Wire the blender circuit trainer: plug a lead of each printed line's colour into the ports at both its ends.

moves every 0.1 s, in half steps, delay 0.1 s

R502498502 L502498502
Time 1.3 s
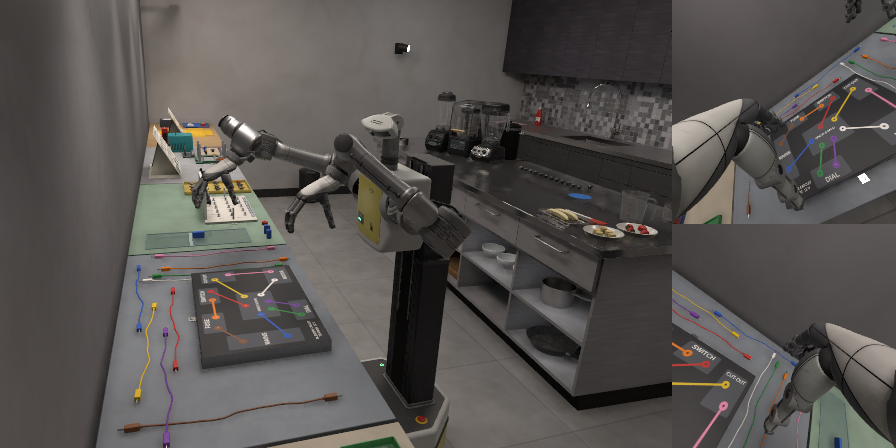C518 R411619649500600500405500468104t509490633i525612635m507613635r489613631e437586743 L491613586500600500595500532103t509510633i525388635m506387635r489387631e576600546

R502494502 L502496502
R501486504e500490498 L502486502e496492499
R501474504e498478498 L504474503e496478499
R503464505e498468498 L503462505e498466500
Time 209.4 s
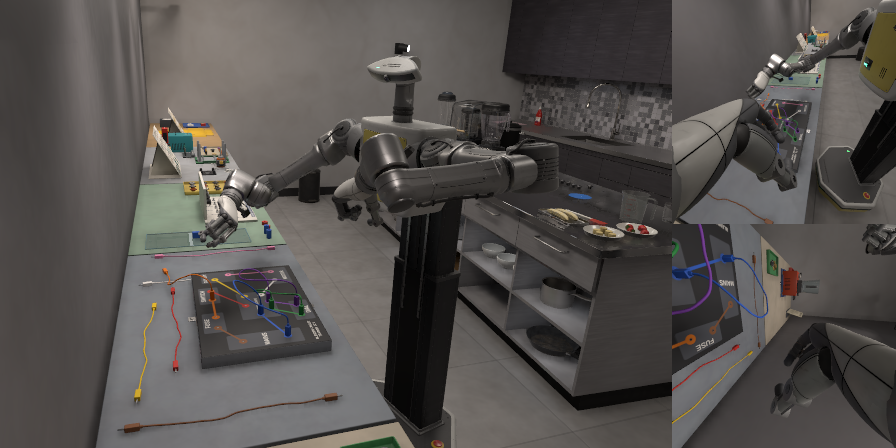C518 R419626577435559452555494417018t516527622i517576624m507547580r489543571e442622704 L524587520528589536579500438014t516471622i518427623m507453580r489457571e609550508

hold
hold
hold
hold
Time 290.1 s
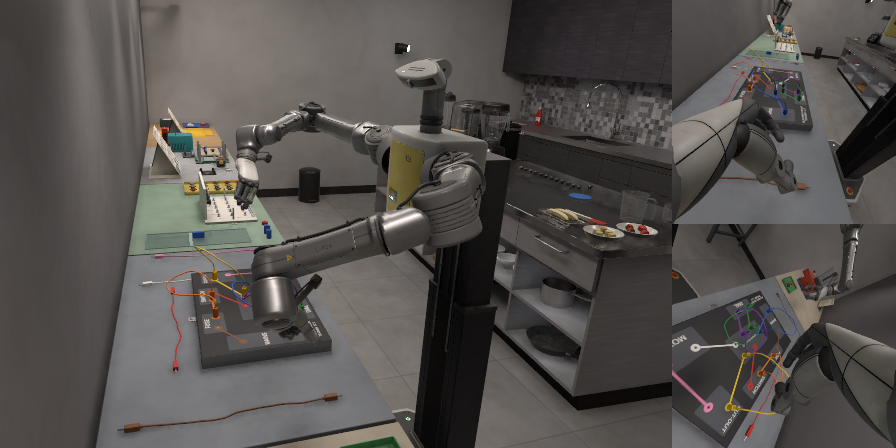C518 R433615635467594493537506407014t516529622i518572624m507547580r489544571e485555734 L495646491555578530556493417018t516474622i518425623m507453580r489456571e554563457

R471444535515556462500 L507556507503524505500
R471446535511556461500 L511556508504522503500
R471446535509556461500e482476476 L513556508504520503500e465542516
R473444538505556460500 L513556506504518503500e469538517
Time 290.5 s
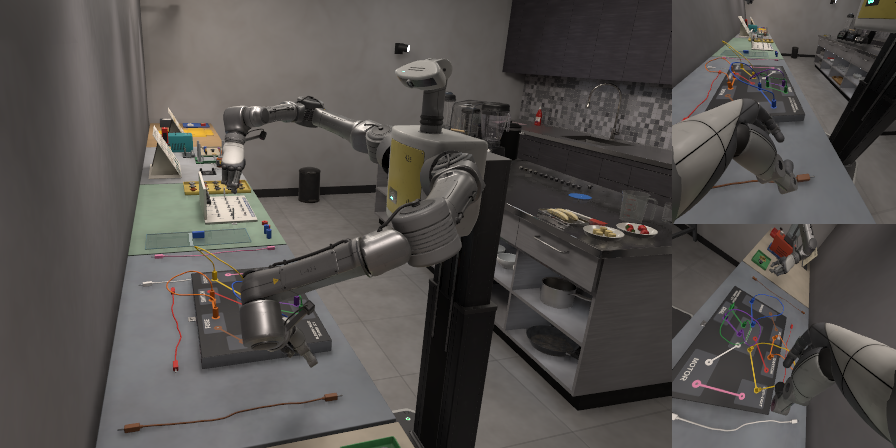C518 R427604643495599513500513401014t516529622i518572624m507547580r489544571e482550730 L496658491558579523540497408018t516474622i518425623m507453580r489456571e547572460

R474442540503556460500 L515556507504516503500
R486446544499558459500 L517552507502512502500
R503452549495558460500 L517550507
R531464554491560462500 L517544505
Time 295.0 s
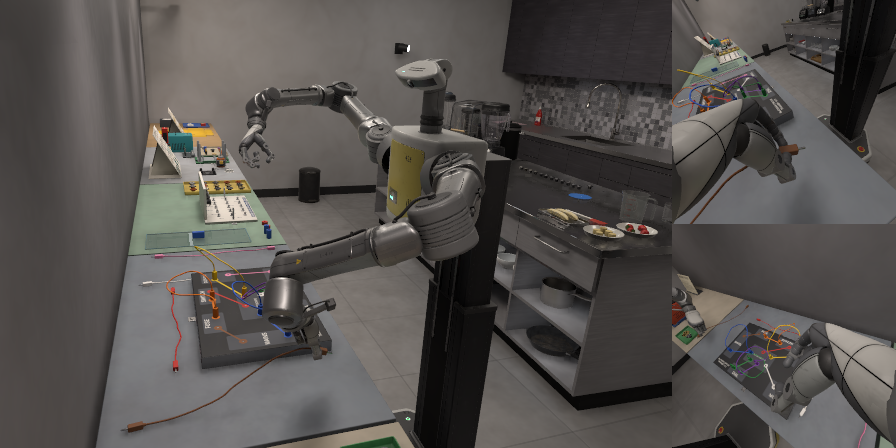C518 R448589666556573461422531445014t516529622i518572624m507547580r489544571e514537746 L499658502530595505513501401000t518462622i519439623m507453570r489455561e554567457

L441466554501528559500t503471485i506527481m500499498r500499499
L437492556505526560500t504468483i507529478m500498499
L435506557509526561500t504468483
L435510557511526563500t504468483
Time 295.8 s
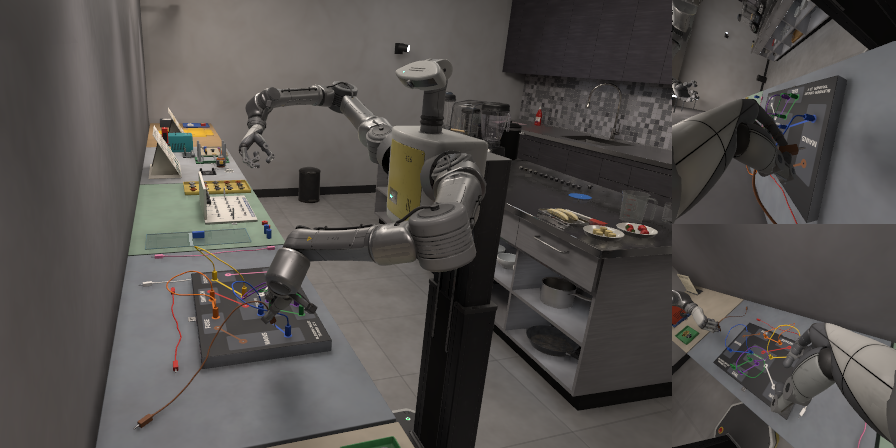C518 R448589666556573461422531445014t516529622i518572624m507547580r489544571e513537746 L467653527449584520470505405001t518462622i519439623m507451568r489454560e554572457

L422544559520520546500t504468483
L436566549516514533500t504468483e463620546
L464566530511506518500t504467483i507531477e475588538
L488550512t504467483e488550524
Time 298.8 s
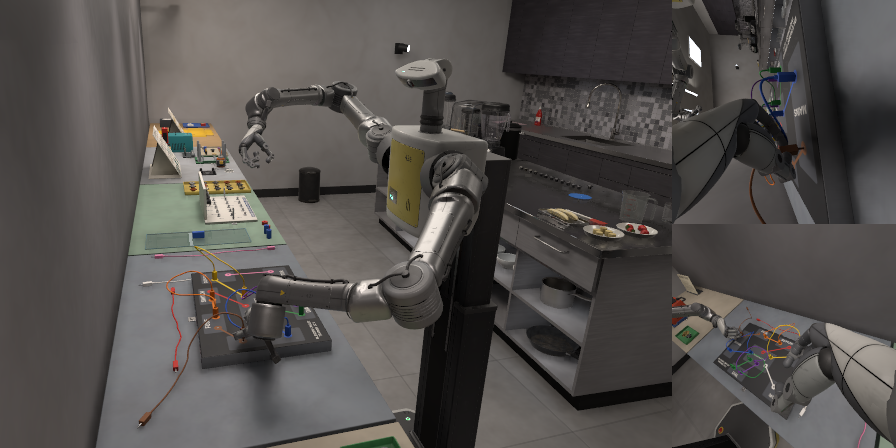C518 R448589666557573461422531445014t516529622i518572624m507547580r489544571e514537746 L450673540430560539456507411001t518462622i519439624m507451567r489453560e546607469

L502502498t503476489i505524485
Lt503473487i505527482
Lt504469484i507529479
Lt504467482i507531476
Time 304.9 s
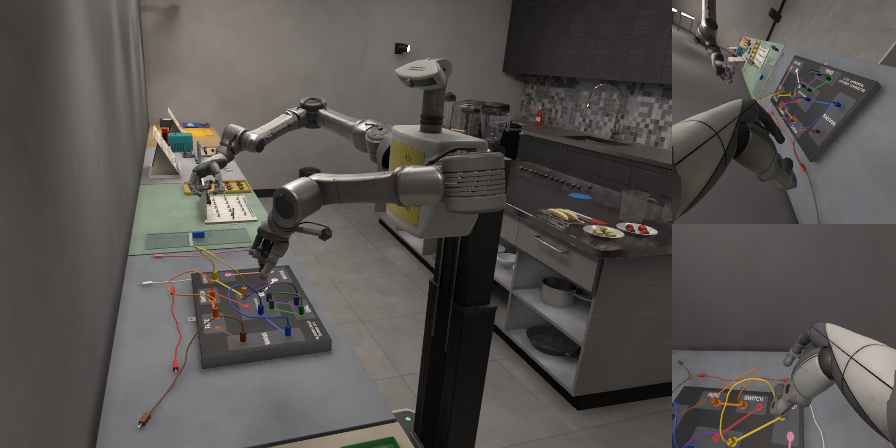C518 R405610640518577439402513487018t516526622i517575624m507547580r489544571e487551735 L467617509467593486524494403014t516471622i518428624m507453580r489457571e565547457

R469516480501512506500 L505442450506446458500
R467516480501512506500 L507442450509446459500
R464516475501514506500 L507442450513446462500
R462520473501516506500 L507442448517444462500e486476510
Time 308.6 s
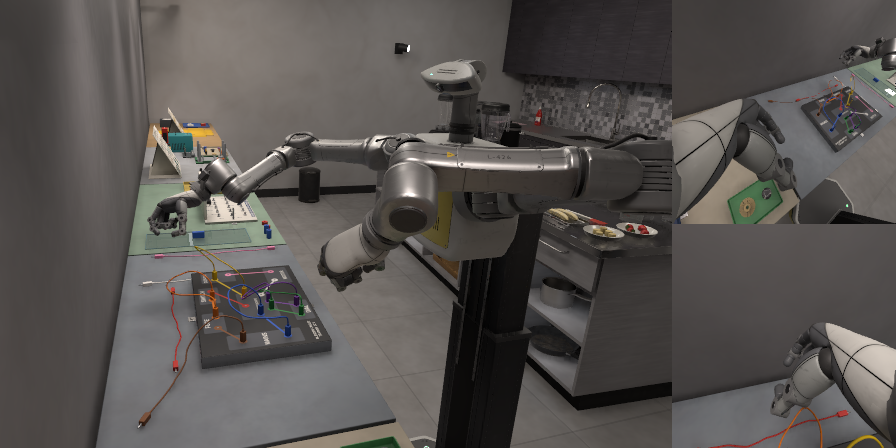C518 R391624579490579439401500516018t516526622i517575624m507547580r489544571e481576672 L517588447524573564595469500014t516471622i518428624m507453580r489457571e617536418

B500570502
B499569502
B499568502
B500566502
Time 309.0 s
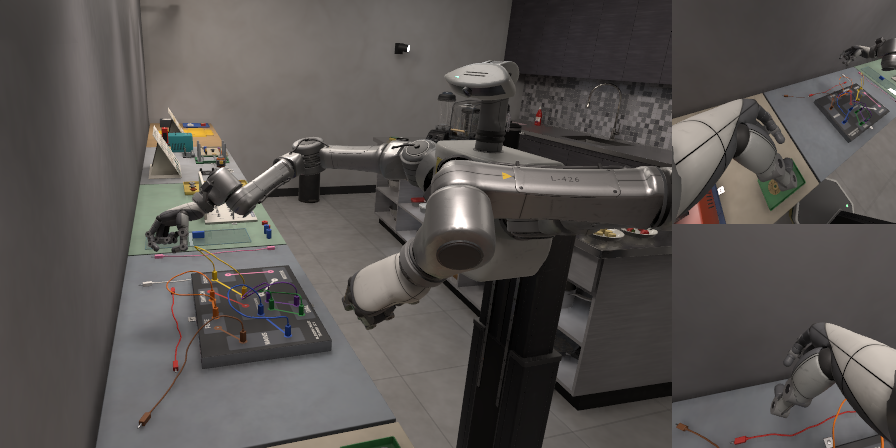C518 R400624550491579440401500516018t516526622i517575624m507547580r489544571e489576644 L527588417524573564595469500014t516471622i518428624m507453580r489457571e627536391

B500562501
B500558501
B500553502
B500548502
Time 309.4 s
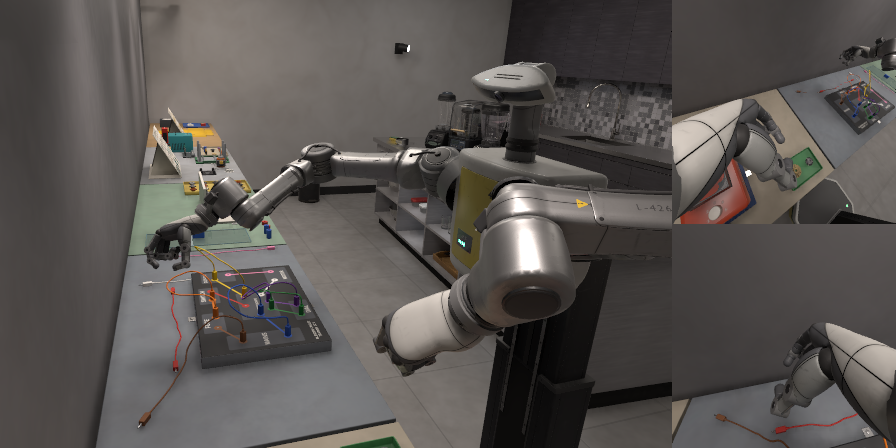C518 R409624523491579440401500515018t516526622i517575624m507547580r489544571e497576618 L536589391523573565595469501014t516471622i518428624m507453580r489457571e636536365

B500541501
B500534501
B500526501
B500518501
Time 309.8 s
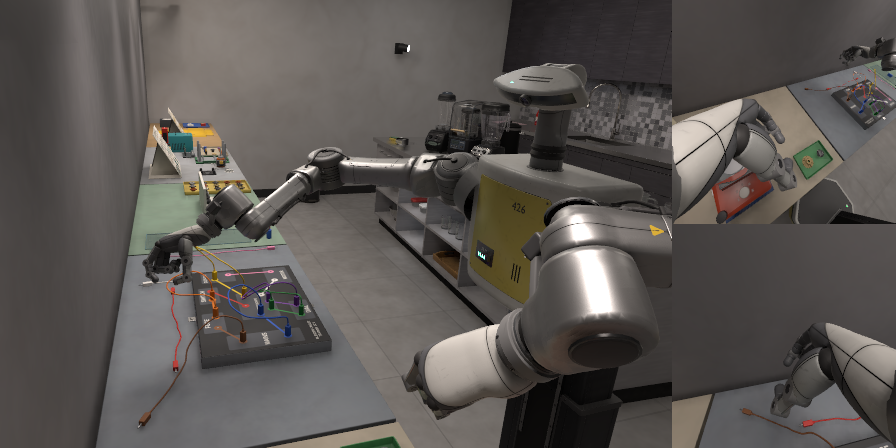C518 R414624505491579440401500515018t516526622i517575624m507547580r489544571e503576600 L542589374523573565595469501014t516471622i518428624m507453580r489457571e643536348

B500510500
hold
hold
hold
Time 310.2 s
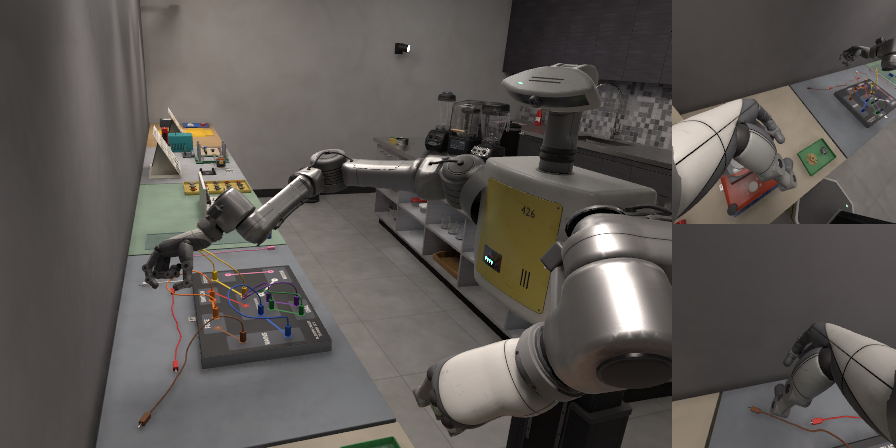C518 R416624500491579440401500515018t516526622i517575624m507547580r489544571e504576596 L544589369523573565595469501014t516471622i518428624m507453580r489457571e644536343

hold
hold
hold
hold
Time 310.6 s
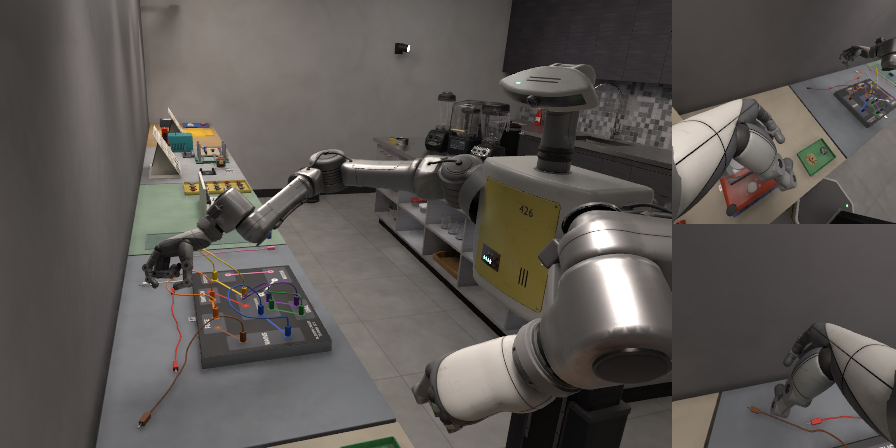C518 R416624501491579439401500515018t516526622i517575624m507547580r489544571e504576596 L544588370523573564595469501014t516471622i518428624m507453580r489457571e644536344

hold
hold
R499514494
R497534481
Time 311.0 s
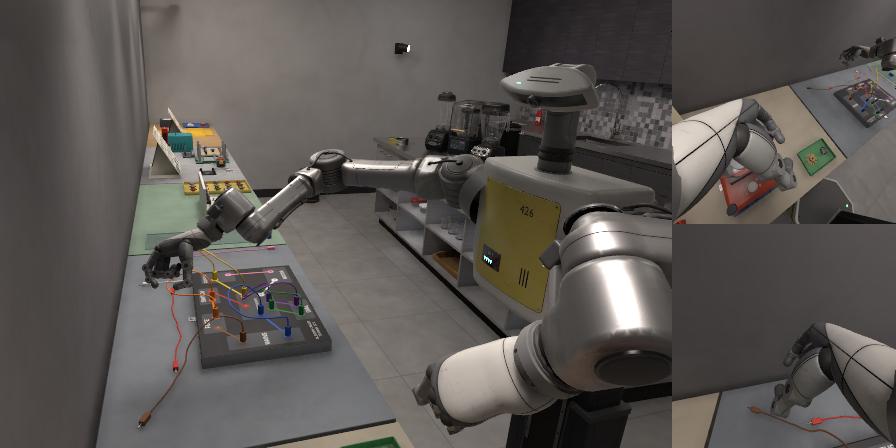C518 R416624501491579440401500515018t516526622i517575624m507547580r489544571e504576595 L544588370523573565595469501014t516471622i518428624m507453580r489457571e644536344

R495556469
R493570460
R492586456500502500500
R492596456e488574441
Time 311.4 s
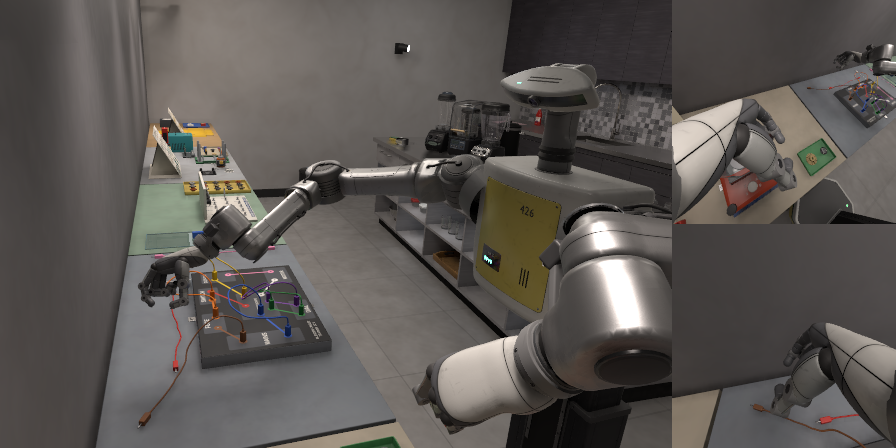C518 R414635494491579440401501515018t516526622i517575624m507547580r489544571e502585589 L544588370523573564595469501014t516471622i518428624m507453580r489457571e644536344

R493600458500502502500e495576440
R495602460500502502500e499578437
R494604464e506578434
R495606469e510578433
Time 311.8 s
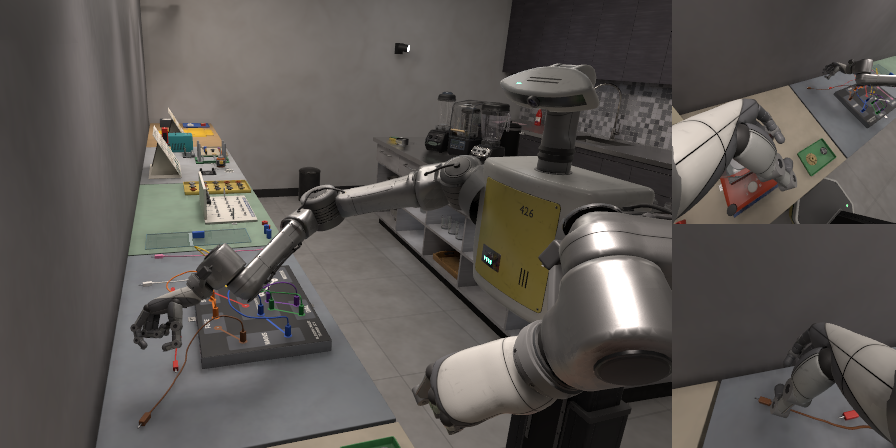C518 R412656485491579440401501516018t516526622i517575624m507547580r489544571e500600578 L544588370523573564595469501014t516471622i518428624m507453580r489457571e644536344

R496598475500502502500e514572435
R497588481e515564440
R499564492e512546453
R501540496
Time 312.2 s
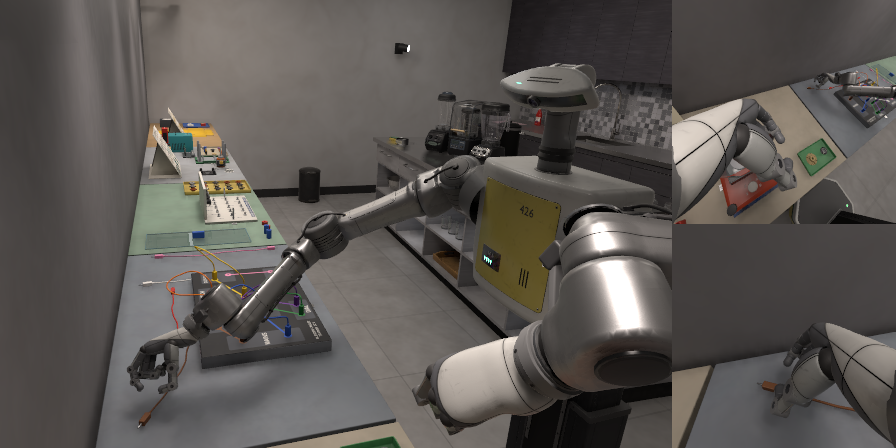C518 R411677479490579440401500516018t516526622i517575624m507547580r489544571e503614565 L544589369523573564595469501014t516471622i518428624m507453580r489457571e645536344

R502522500
R502514502
hold
hold
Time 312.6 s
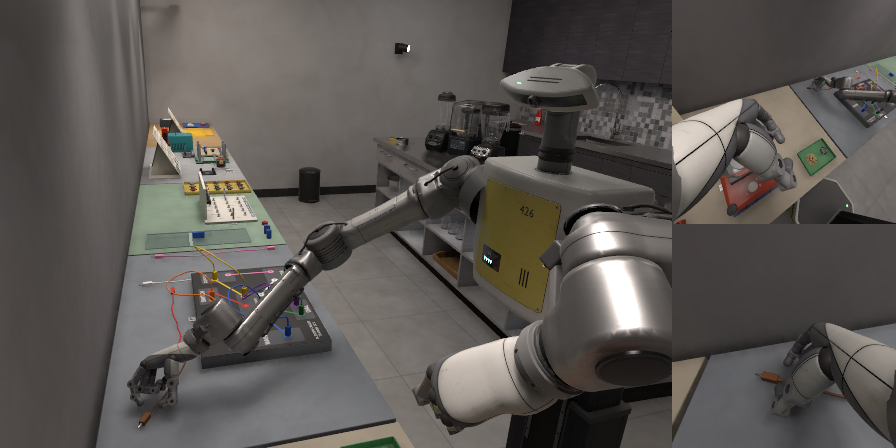C518 R411684478490579440401500516018t516526622i517575624m507547580r489544571e505619561 L544588369523573565595469501014t516471622i518428624m507453580r489457571e645536344

R502498502
hold
R502498502
hold
R500498502
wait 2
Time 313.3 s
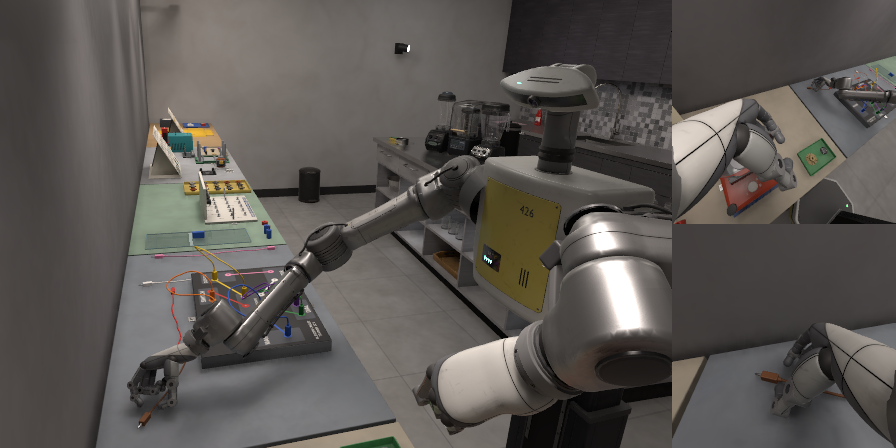C518 R411684478490579440401500517018t516526622i517575624m507547580r489544571e505619561 L544588369523573565595469501014t516471622i518428624m507453580r489457571e645536344

R502498502
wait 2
R499506492t500504500i500496500
R497516481t501505500i501494500
R498520477t501505500
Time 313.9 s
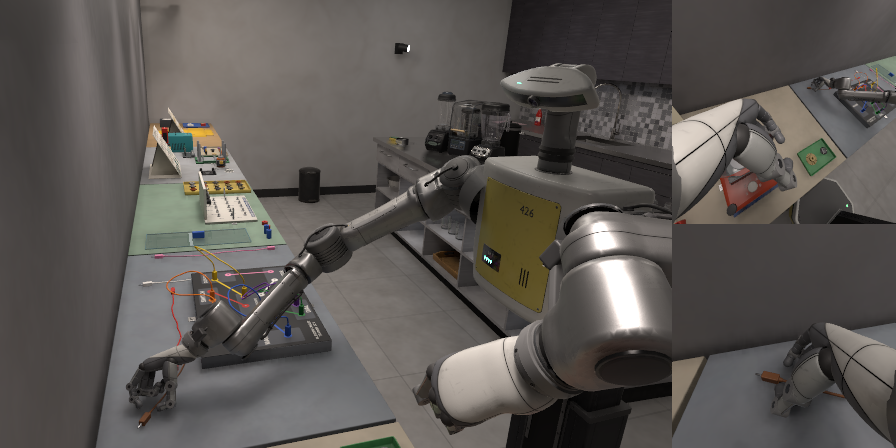C518 R410685476490579440401500516016t516528622i518573624m507547580r489544571e505619560 L544588370523573565595469501014t516471622i518428624m507453580r489457571e645536344

R499518484500502500500t501505500i501494500
R500512490t501505500i500494500
R503506496t501504500i500495500
R502506500t500504501i500495500
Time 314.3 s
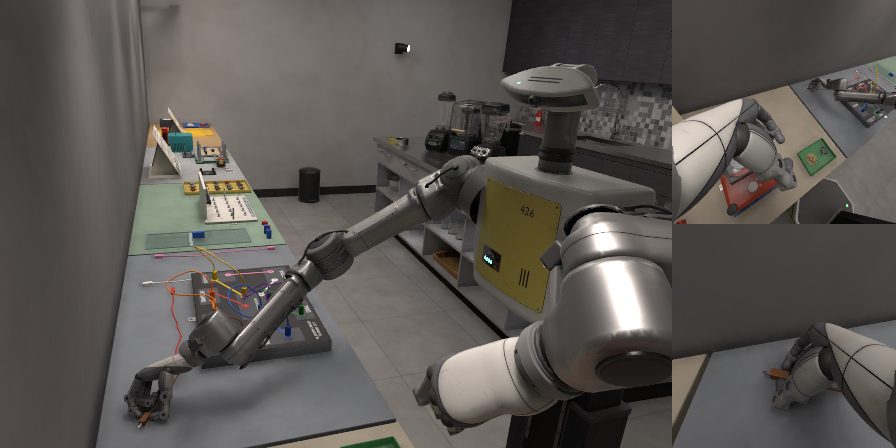C518 R410688473489579440401500517005t517535622i519565624m507547580r489544571e505622553 L544588369523573565595469501014t516471622i518428624m507453580r489457571e644536344

Rt501504500i501495500
hold
Rt500505498i501494497
Rt502518493i503483490m500500497r500500497
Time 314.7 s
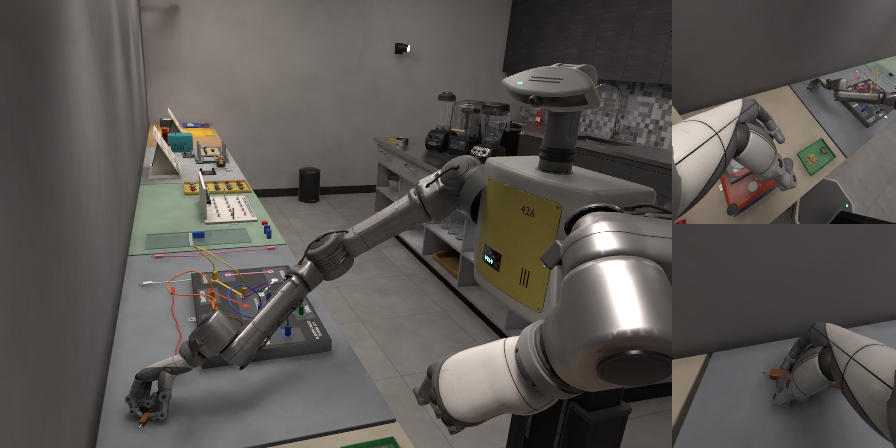C518 R409688473489579440402500517002t517536622i519562624m507547580r489544571e505622553 L544588369523573565595469501014t516471622i518428624m507453580r489457571e644536344

Rt504530486i506473481
R503500505t504532484i507472479m500500496r500500497
R503480509t504532484i506472479m500500497r500500497
R503454515502500500500t504532484m500500497r500500497
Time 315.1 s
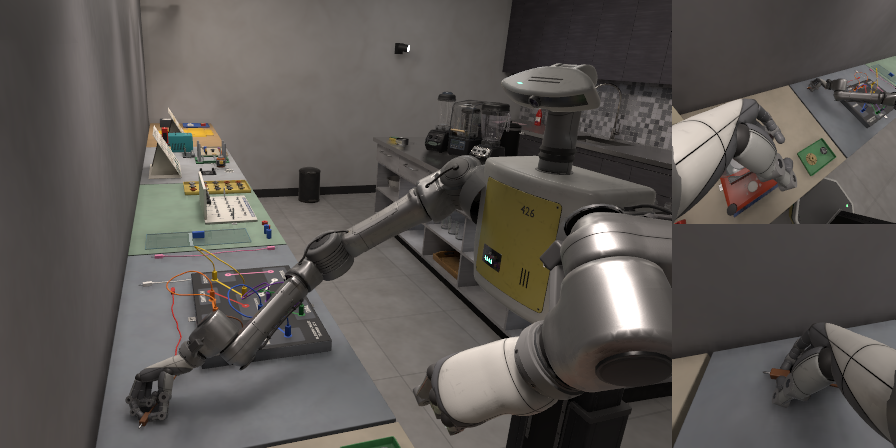C518 R410688473490579440402500517000t518538621i519561623m507547576r489544568e505622553 L544589369523573565595469501014t516471622i518428624m507453580r489457571e644536344

R506416523510500500500t503529486i506473481m500500497r500500497e470436552
R510392532521500498500t503526488i505476484m500500497r500501497e457402555
R513376541536500494500t503529486i506473481m500500497r500501497
R517378552548500492500t504532483i507471478m500500497r500501497
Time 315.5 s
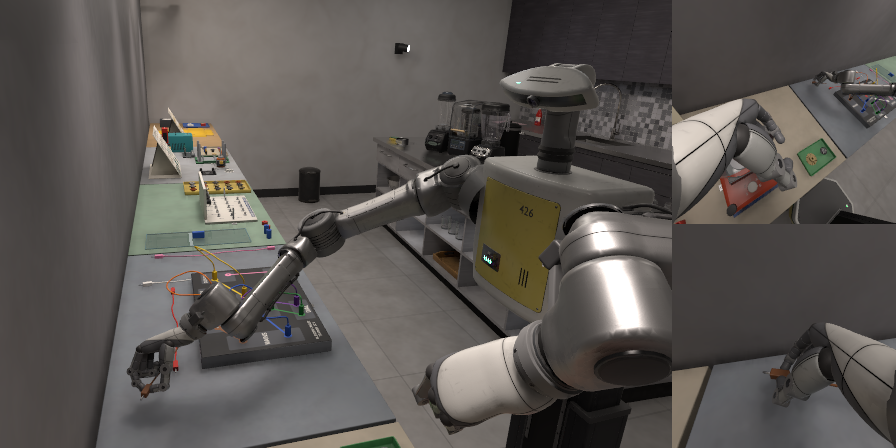C518 R411667479490587452402498518000t518538622i519561623m507547572r489545564e498604566 L544588370523573565595469501014t516471622i518428624m507453580r489457571e645536344

R522398571559500490500t504532483m500500497r500501497
R526428590565502487500t504532483i507471478m500501497
R528464603569502488500t504532483r500501498e482418499
R529490609569502488500t504532483m500501499r500501499
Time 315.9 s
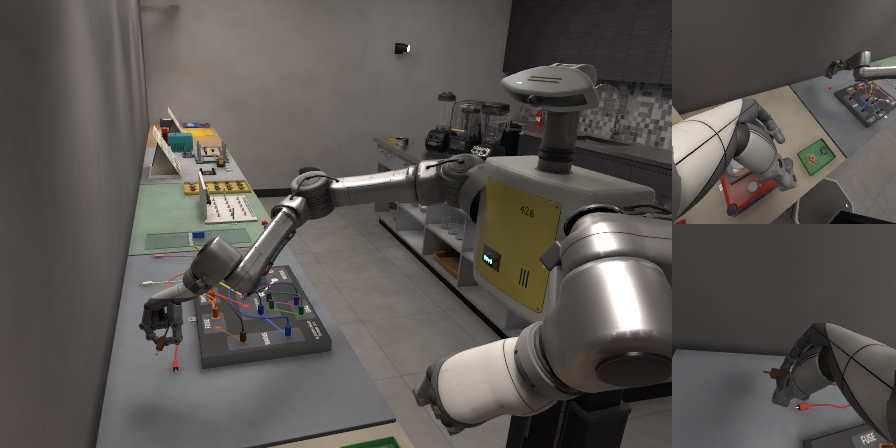C518 R415652495494599488402497519000t518538622i519561623m507548569r489546561e494587570 L544589369523573565595469501014t516471622i518428624m507453580r489457571e644536344

R528502613571504488500t504532483
R529506611571504488500t504532483
R530508615569504488500t504532483
R531510619569506488500t504532483e495494483
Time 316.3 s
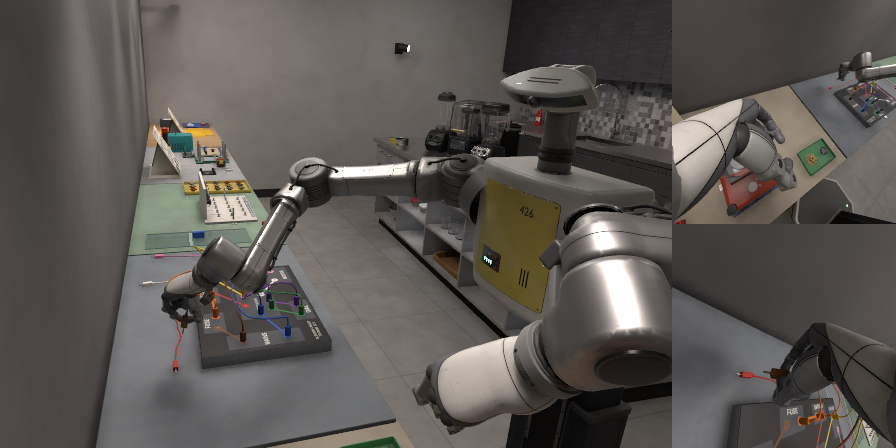C518 R421653520502593537402494519000t518538622i519561623m507548568r489547560e492578569 L544588369523573565595469501014t516471622i518428624m507453580r489457571e645536344

R533512624567506490500t504532483e497502491
R531518623561506491500t504532483e500512498
R529544611546504492500t504532483e505530505
R522560589532504494500t504532483e506540499
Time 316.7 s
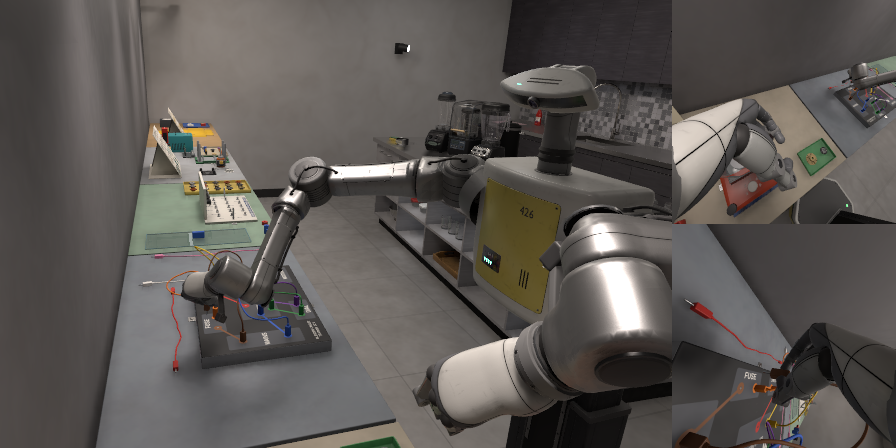C518 R428656547509568573402492519000t518538622i519561623m507548568r489547560e492578570 L544588369523573565595469501014t516471622i518428624m507453580r489457571e645536344

R515562553517502497500t504532483
R506546523506500499500t503529485i506473481m500501499
R503530507t504532483i507471478
R504520503t503528486i506474482
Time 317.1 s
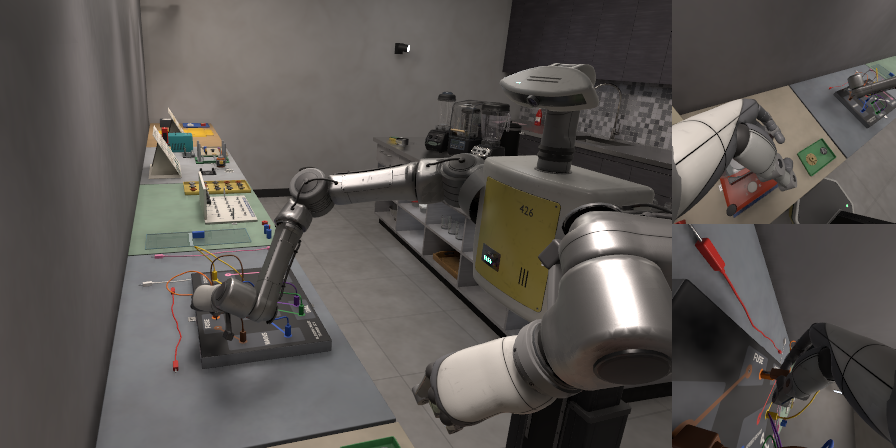C518 R430668557512560579402493520001t518538622i519561623m507549567r489547560e494586570 L544588370523573565595469501014t516471622i518428624m507453580r489457571e644536344

R504508503t502523490i504479487m500501498r500501498
Rt501517493i503483491
Rt501514494i502486492m500500499r500501499
Rt501514494m500499501
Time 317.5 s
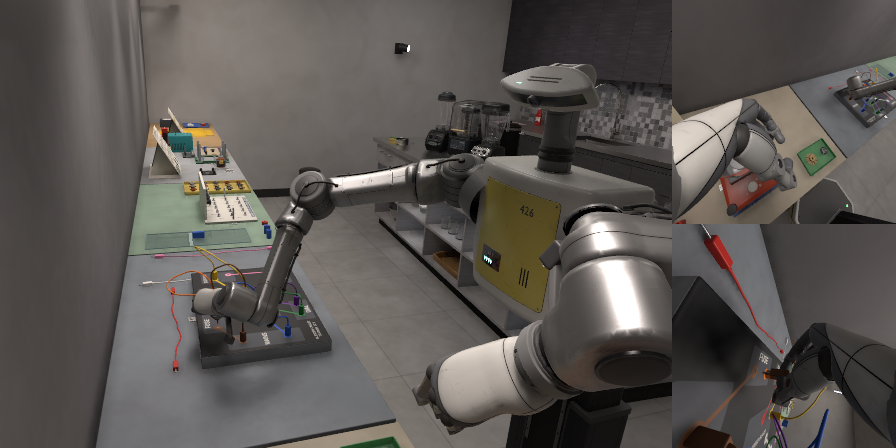C518 R430669557511560579402492520001t518538622i520561623m507550566r489547559e494587570 L544588370523573565595469501014t516471622i518428624m507453580r489457571e644536344

Rt501515494r500500501
Rt501515494
Rt501515495m500500501
Rt501515495
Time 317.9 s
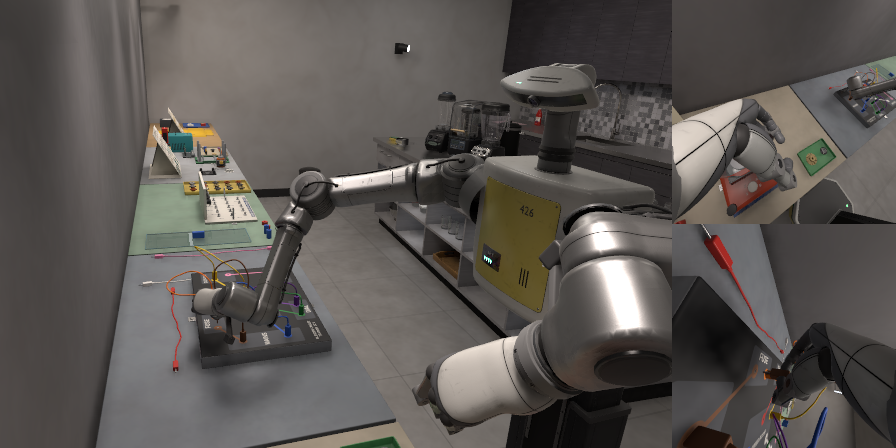C518 R430669557511560579402492520001t518538622i519561623m507549567r489547559e494587570 L544588369523573565595469501014t516471622i518428624m507453580r489457571e644536344

Rt501515494
Rt501515494
Rt501515494
Rt501515494
R502504500t501515494i503486493
R504510501t501515494
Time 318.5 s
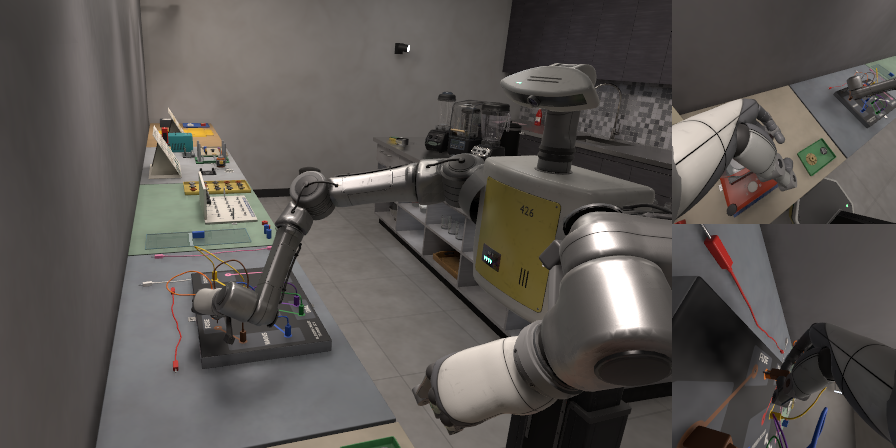C518 R430669557511560579402492520001t518538622i519561623m507549567r489547559e494587570 L544588370523573565595469501014t516471622i518428624m507453580r489457571e644536344

R504512501t501515494
R502508502t501515494
R502506502t501515494
R502506502t501515494
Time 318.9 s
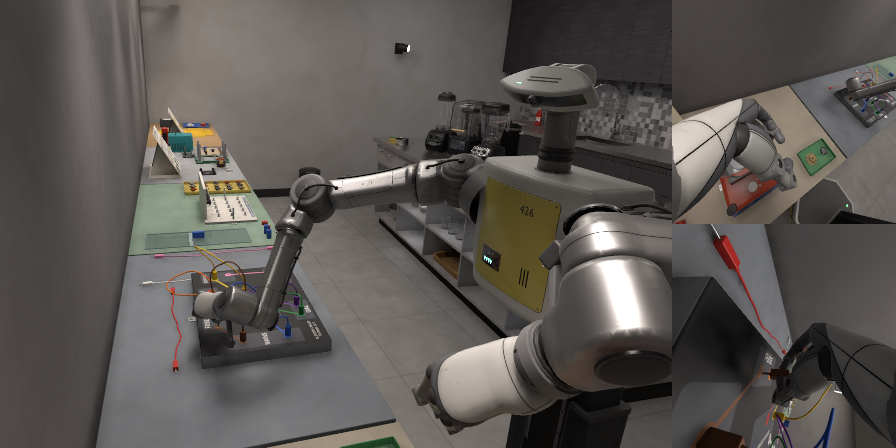C518 R430671557511560579402493520001t518538621i521561623m507549567r489547559e494589569 L544588369523573565595469501014t516471622i518428624m507453580r489457571e644536344

R502508502t501515494
R502506500t501515494
R502506500t501516494i501484491
R502506502t502518493i502482489r500499501
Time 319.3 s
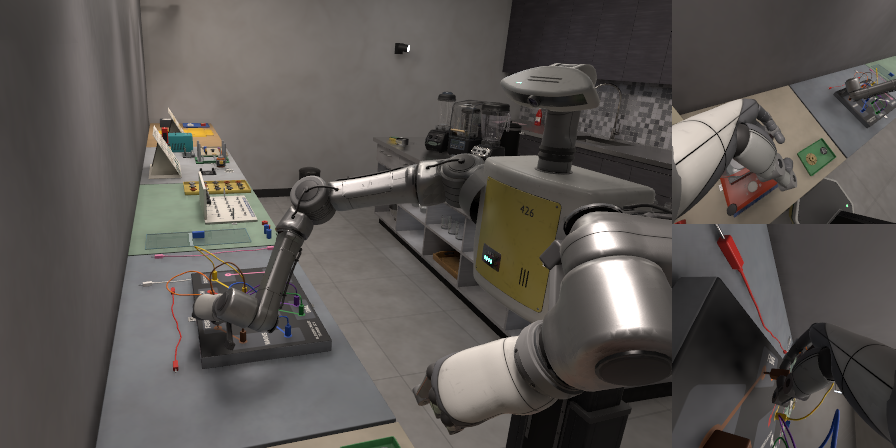C518 R430673556511560579402492520001t518538621i521561623m507549567r489547559e494590568 L544588369523573565595469501014t516471622i518428624m507453580r489457571e644536344

R504506503t502521491i501479487
Rt503524489i498478485
Rt503528487i503474482
Rt504531484i506471479
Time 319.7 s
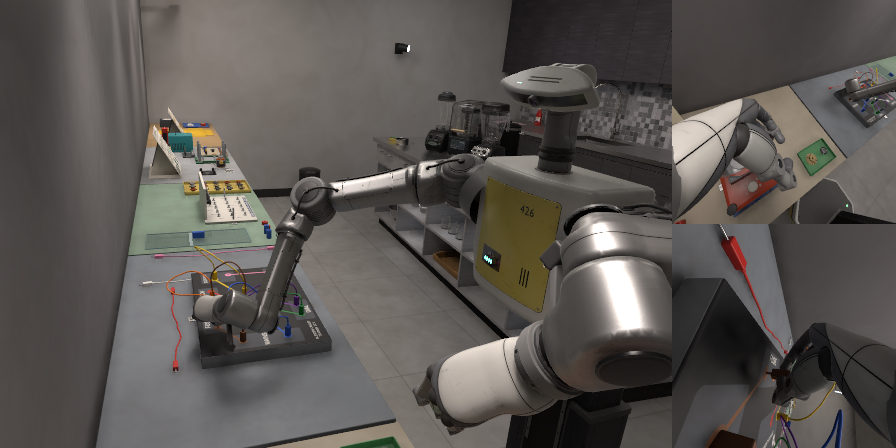C518 R430673556511560579402492520001t518538622i519561623m507549567r489546560e494591568 L544588369523573565595469501014t516471622i518428624m507453580r489457571e644536344

Rt504533483i507470478
Rt504533483
Rt504533483
R503506507t504533482
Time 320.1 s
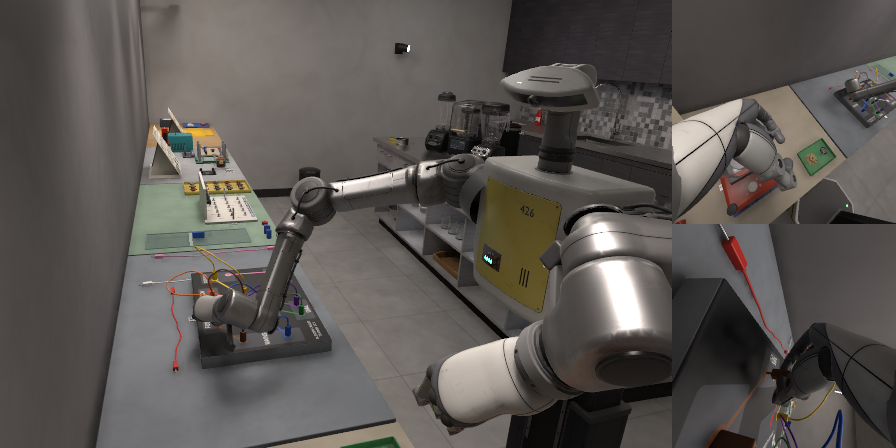C518 R430673556511560579402493520001t518538622i519561623m507549567r489546560e494591568 L544588369523573565595469501014t516471622i518428624m507453580r489457571e644536344

R503514509t504533482
R504520509t504533482
R504522511t504533482
R506522511t504533483
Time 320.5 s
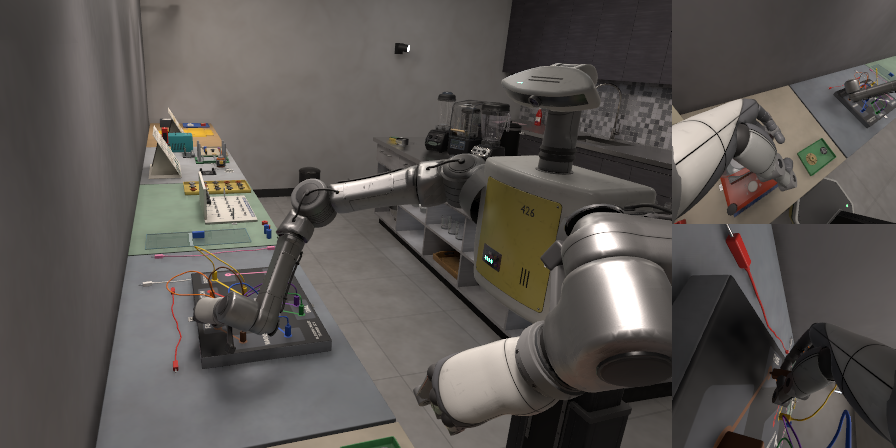C518 R431675557511560579402492520001t518538622i519561623m507549567r489546560e495592568 L544588369523573565595469501014t516471622i518428624m507453580r489457571e644536344

R506522511t504533483
R504518511t504532483i507469477
Rt504532483e499504494
Rt504532483
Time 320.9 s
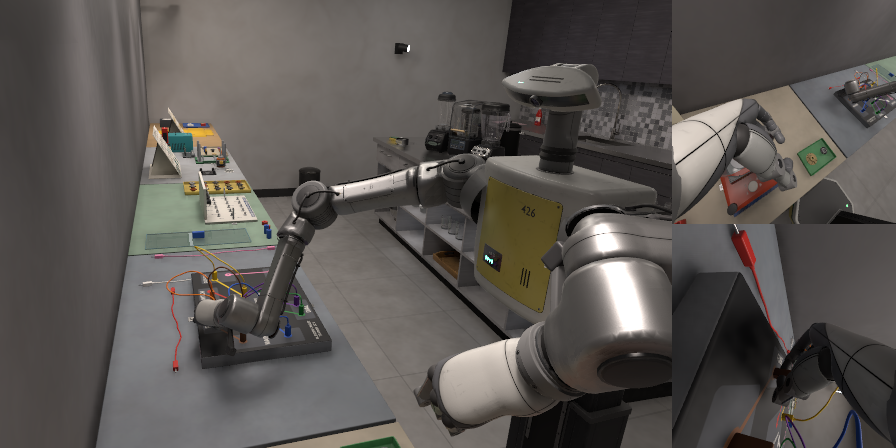C518 R431677557511560579402492520000t518539621i519562623m507549567r489546560e495593568 L544589369523573565595469501014t516471622i518428624m507453580r489457571e644536344

R504514509t504532483
Rt504532483
R503510507t504532483
R501502504t504532483
R500498502t504532483
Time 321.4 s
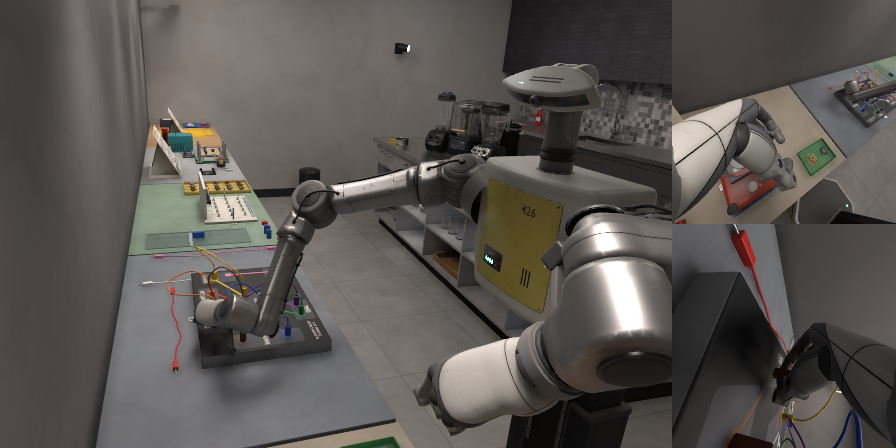C518 R431677557511560579402492520000t518539621i519562623m507549567r489546560e495593567 L544589369523573565595469501014t516471622i518428624m507453580r489457571e644536344

Rt504532483
Rt504532483
R501502504t504532483
R501504504t503529485i506471480
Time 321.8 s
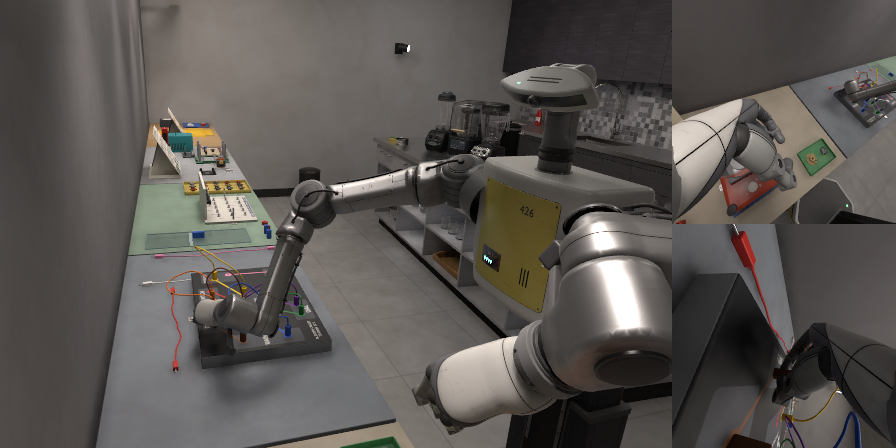C518 R430677557511560579402492520000t518539622i519562623m507549567r489546560e495592567 L544588369523573565595469501014t516471622i518428624m507453580r489457571e644536344

Rt503526488i505475484r500501499
Rt503529486i506472481
Rt504532483i507470478
R502500502t504532483i507469477
Rt504532482
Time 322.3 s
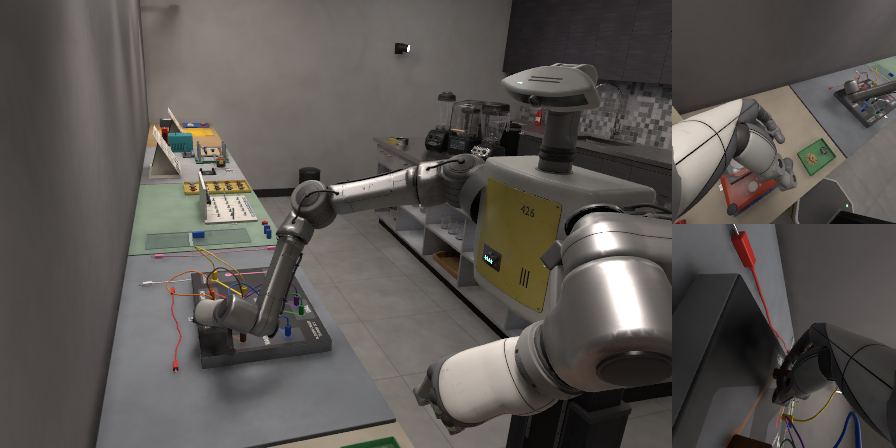C518 R430677557511560579402492520000t518539622i519561623m507549567r489547560e495592567 L544588369523573565595469501014t516471622i518428624m507453580r489457571e644536344

Rt504532483r500499501
Rt504532483
Rt504532483
R502498502t504532483
Rt504532483
Rt504532483
Rt504532483i507469477
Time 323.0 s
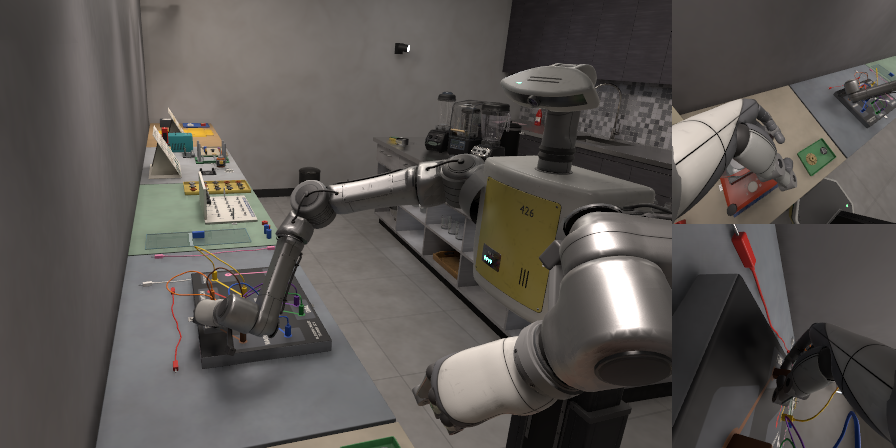C518 R430677557511560579402492520000t518539622i519562623m507549567r489546560e495592567 L544588369523573565595469501014t516471622i518428624m507453580r489457571e644536344

R502500502t502520491i504480488
R500502502t500504499i500496499
R500504502t500499500i500501500
hold
R501504504t500500499i500501500
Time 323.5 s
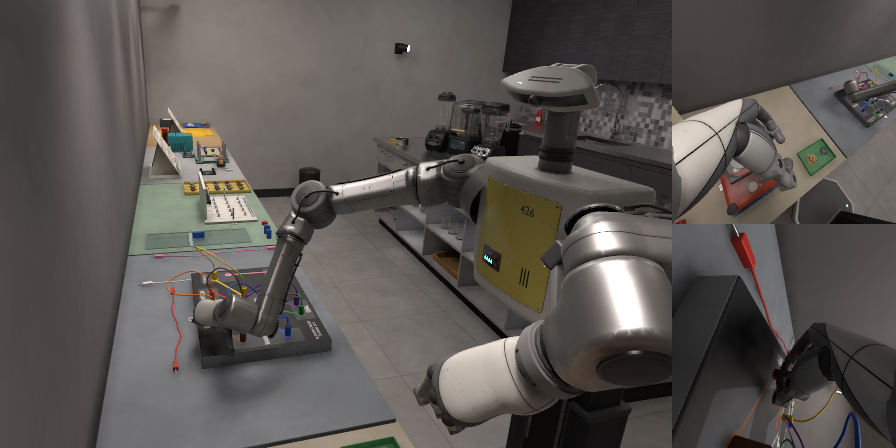C518 R430677557511560579402492520003t517537622i519563624m507549567r489546560e495593567 L544588369523573565595469501014t516471622i518428624m507453580r489457571e644536344

Rt500499500i500501500
Rt500497500i500504500
Rt499492500i499509499m500499505r500498504
Rt498488500i498510500m500499506r500499506
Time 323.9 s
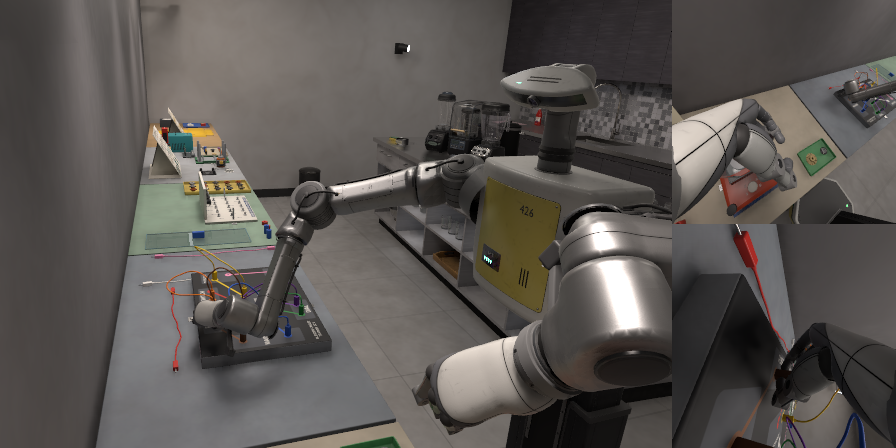C518 R430677557511560579402492520008t517533622i519567624m507549568r489546561e495593567 L544588370523573565595469501014t516471622i518428624m507453580r489457571e644536344

Rt499492500m500500506r500499506
Rt499498500m499500507r500499506
Ri500501500m499500506r500499505
Rm500499505
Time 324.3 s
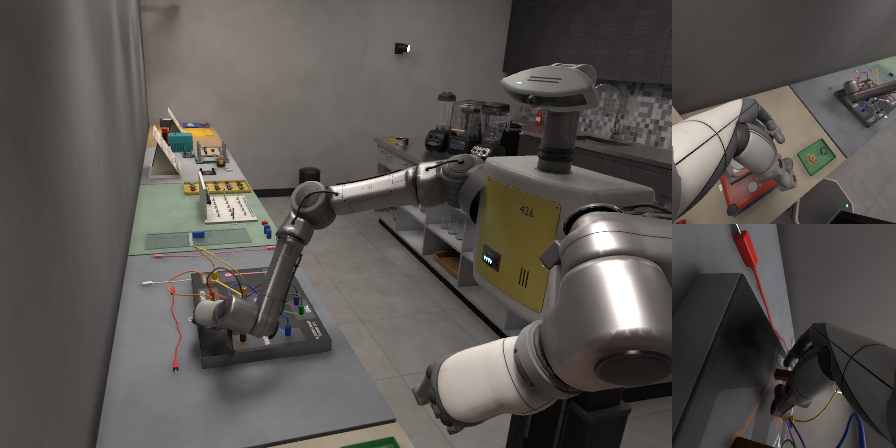C518 R430677557511560579402492520019t516526622i517574624m507548576r489544568e495593567 L544588369523573565595469501014t516471622i518428624m507453580r489457571e644536344

Rm500499503
R502500502
hold
R501494496r500499501
R499478482
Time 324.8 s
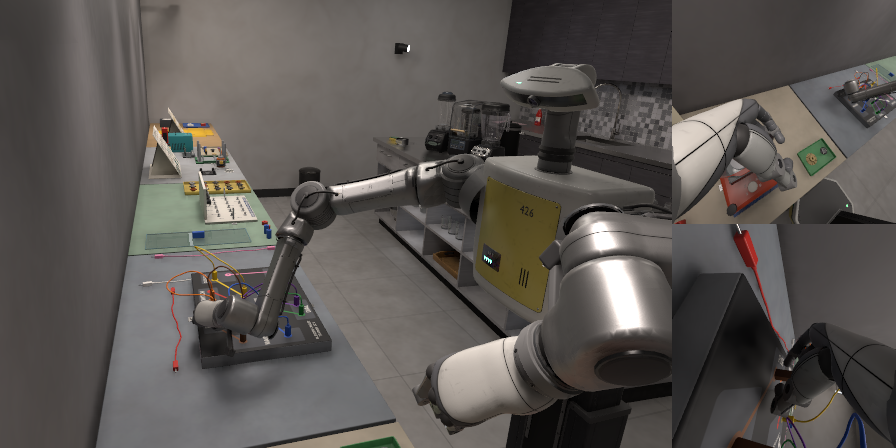C518 R430677557511560579402492520017t516527622i517574624m507547580r489544571e495593567 L544588369523573565595469501014t516471622i518428624m507453580r489457571e644536344

R498458467
R496432457
R496408457e484450485
R496388465e485436493
